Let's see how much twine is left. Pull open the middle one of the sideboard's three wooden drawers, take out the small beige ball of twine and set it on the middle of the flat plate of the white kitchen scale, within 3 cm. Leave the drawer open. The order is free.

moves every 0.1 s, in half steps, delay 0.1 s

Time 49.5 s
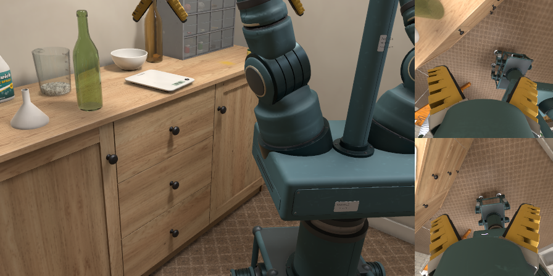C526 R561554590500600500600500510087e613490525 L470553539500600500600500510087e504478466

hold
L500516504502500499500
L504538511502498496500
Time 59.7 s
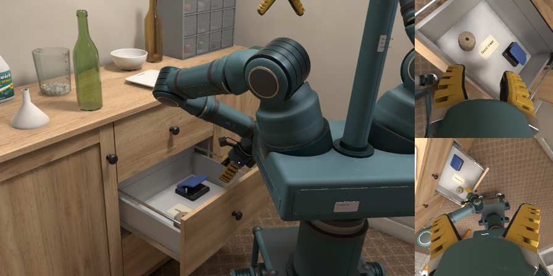C526 R561554590500600500600500510087e613490525 L519680560447583515503484599059e478595525

L438526528495462499500e492516484
L442536523495462499500e499522487
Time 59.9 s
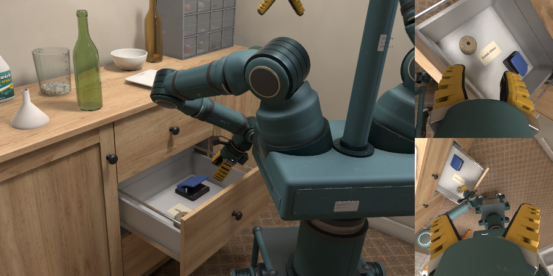C526 R561554590500600500600500510087e613489525 L513682563446584506489486598059e478596523

L447546513493464497528e503530486
L450554506493462497500e509534488
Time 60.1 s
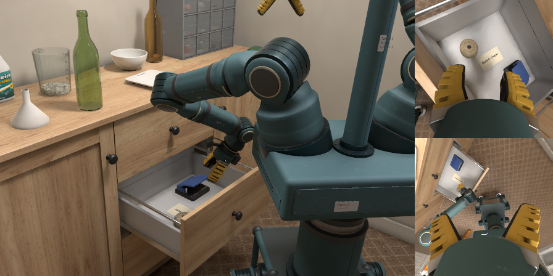C526 R561554590500600500600500510087e613490525 L507687565447584496476489596059e478599522

L458564497495464499500e516544488
L464572491493462500500e525552487
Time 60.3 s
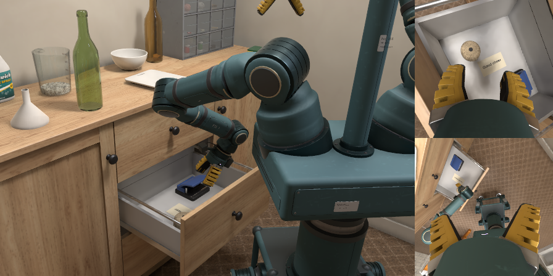C526 R561554590500600500600500510087e613490525 L502693565448585488463491593063e480604520

L472572484492464498500
L477568481492464498500
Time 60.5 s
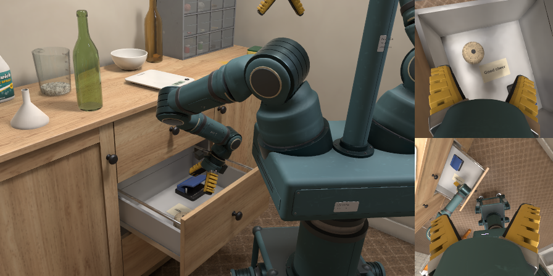C526 R561554590500600500600500510087e613490525 L499701563451584478451494587087e483609519

L484560481492464498500
L489544486493464500500
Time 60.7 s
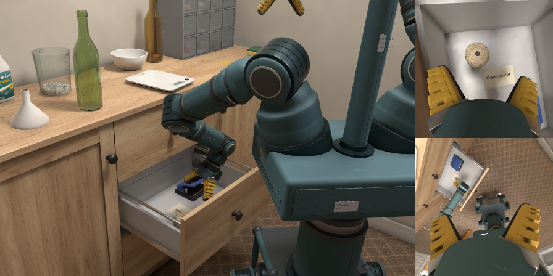C526 R561554590500600500600500510087e613490525 L497707561455584469440497580087e486614519

L490538487495470499500
L487538487497480499500
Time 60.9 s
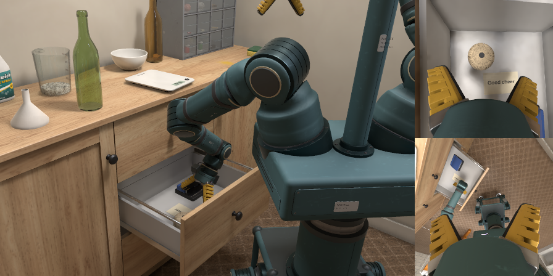C526 R561554590500600500600500510087e613490525 L496711560459583462431499572087e489617519

L489532490
L495518496500498500500
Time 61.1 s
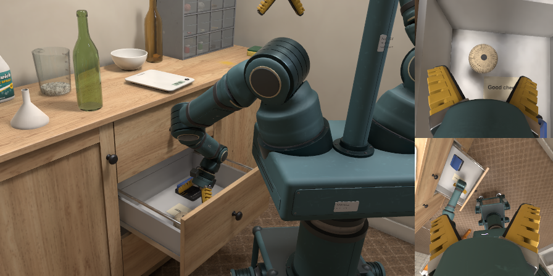C526 R561554590500600500600500510087e613490525 L495715558461583460428500570087e491619519

L499504498
hold
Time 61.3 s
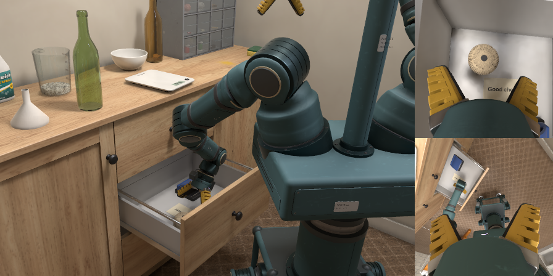C526 R561554590500600500600500510087e613490525 L495716558461583460428500570087e492619519

hold
L493516492
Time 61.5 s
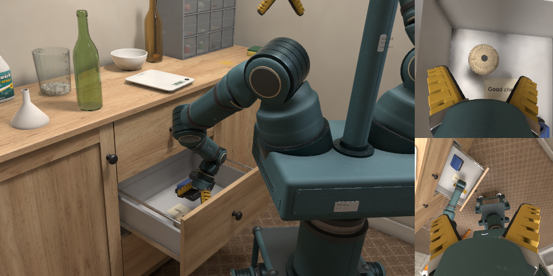C526 R561554590500600500600500510087e613490525 L495716558461583460428500570087e492619518

L485536486e513508502
L476556475e521514504
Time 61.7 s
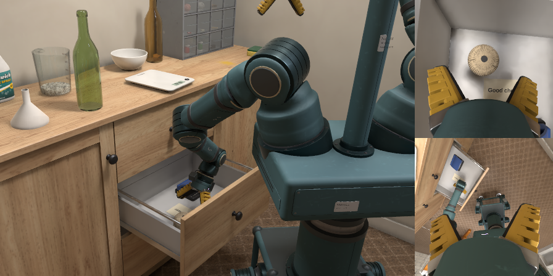C526 R561554590500600500600500510087e613490525 L494719557461583460428500570087e493620518

L472562473
L474558472
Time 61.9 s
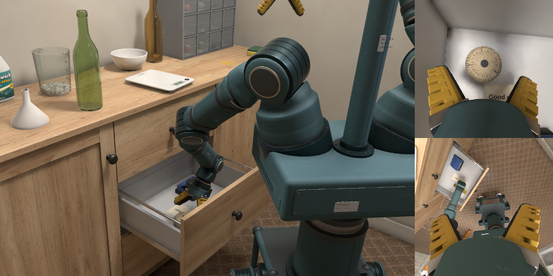C526 R561554590500600500600500510087e613490525 L491725554461583460428500570087e495622518

L478548476
L483536482
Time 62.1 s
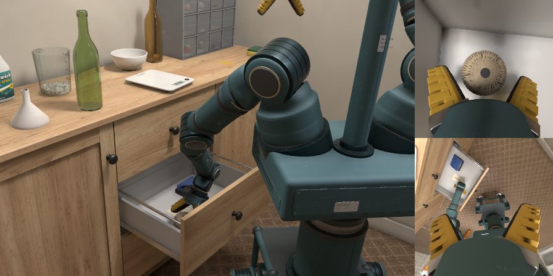C526 R561554590500600500600500510087e613490525 L488730551461583460428500570087e498625517

L486528488
L491516493e515506502
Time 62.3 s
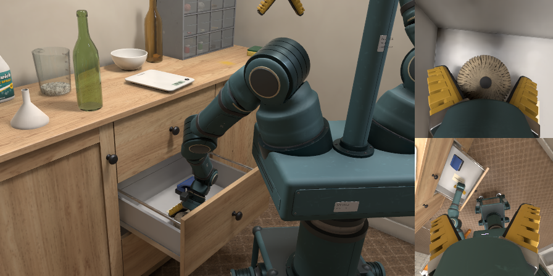C526 R561554590500600500600500510087e613490525 L487734550461583460428500570087e501627517

Le506498506
hold
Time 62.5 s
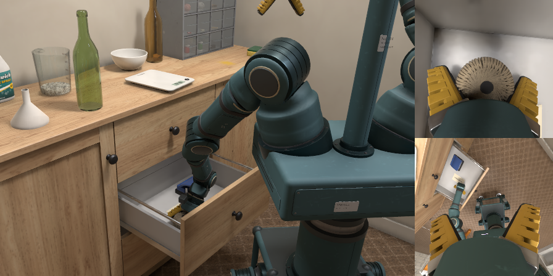C526 R561553590500600500600500510087e613490525 L486734550461583460428500570087e501627517

L500502500500500500490
L500502500500500500490
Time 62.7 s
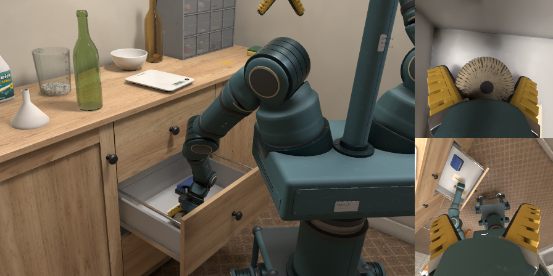C526 R561554590500600500600500510087e613490525 L486734550461583460428500570087e501627517

L502502499500500500490
L501500497500500500490
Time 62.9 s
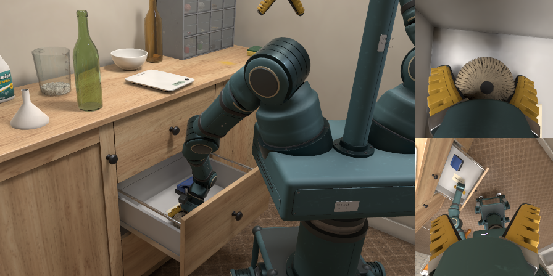C526 R561554590500600500600500510087e613490525 L486734550461583460428500570079e502627517

L501500497500500500490
L500500500500500500490
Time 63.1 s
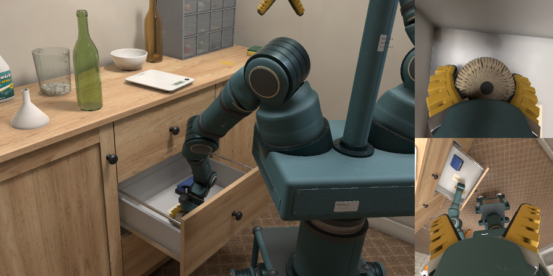C526 R561554590500600500600500510087e613490525 L486734549461583460428500570075e501627517

L500500500500500500490
hold
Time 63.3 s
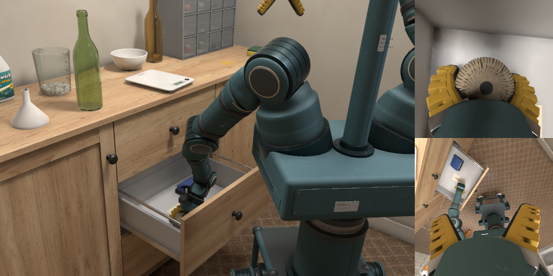C526 R561554590500600500600500510087e613490525 L487734549461583460428500570073e501627517

hold
hold
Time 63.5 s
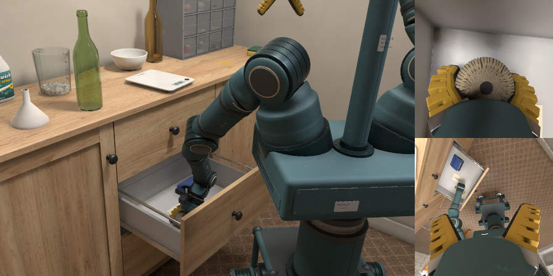C526 R561554590500600500600500510087e613490525 L486734549461583460428500570073e501627517

L501478506
L503450510500504500500
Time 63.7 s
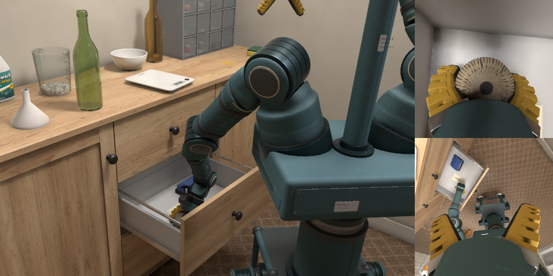C526 R561554590500600500600500510087e613490525 L487733550461583460428500570073e499626517

L503420517500512500500
L505404520497520499500
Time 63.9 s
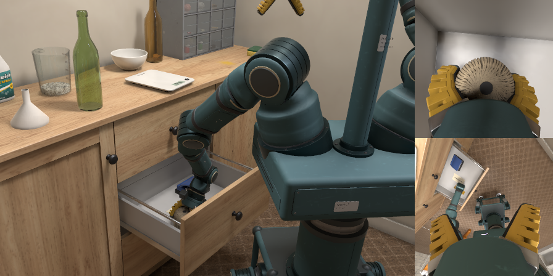C526 R561554590500600500600500510087e613490525 L487725551459583462431499572073e492620518

L505390527497524499500
L505388532498526501500e444420515
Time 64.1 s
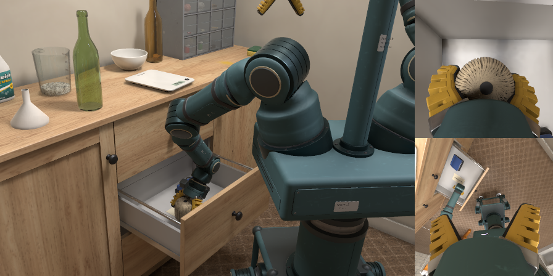C526 R561554590500600500600500510087e613490525 L488714554456583465438500578073e484611519

L505386536500526500500e453420514
L507386535500526500500e463422515
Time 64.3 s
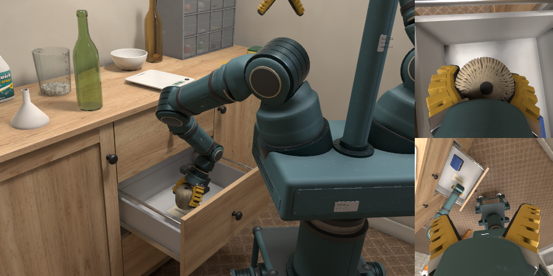C526 R561554590500600500600500510087e613490525 L488703557453583470445500584073e479603520

L505386536500526500500
L505386536498526501500
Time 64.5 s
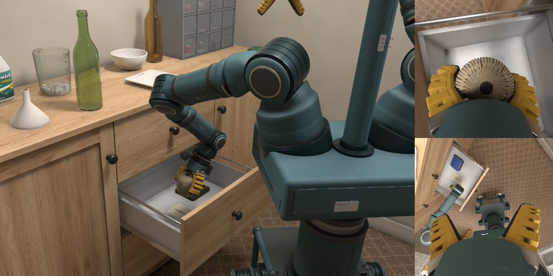C526 R561554590500600500600500510087e613489525 L489691561451583475454499589073e476594522

L505386536498524501500
L506386538500524500500e484422512
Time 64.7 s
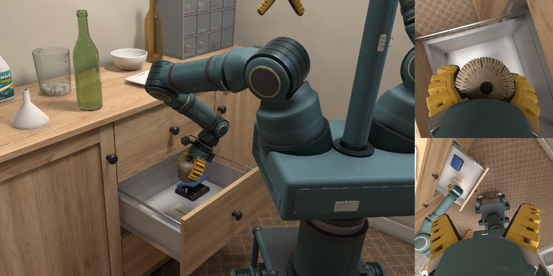C526 R561554590500600500600500510087e613490525 L489679564448583479462500592073e474585524

L506386538500524500500e485424507
L504390535498524501500e490424506
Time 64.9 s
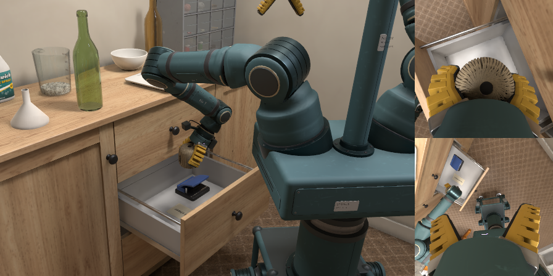C526 R561554590500600500600500510087e613489525 L490667568447583484470499595073e472577524

L504388537498526501500e490416503
Re500502500 L503386540500526500500e494416501
